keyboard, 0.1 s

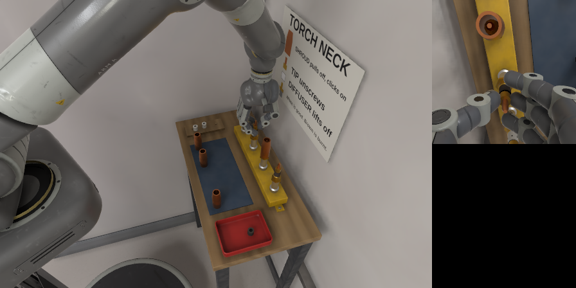R 110 607 656, 0 100 0, -100 0 -5, 10, tips 0 -16 175, 30 8 176, 0 17 179, -30 8 176. Base. Camera 1611, -2 73 69, 100 3 0

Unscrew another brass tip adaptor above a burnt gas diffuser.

> e1 x10 thumb 0 -5 1 middle 0 5 1
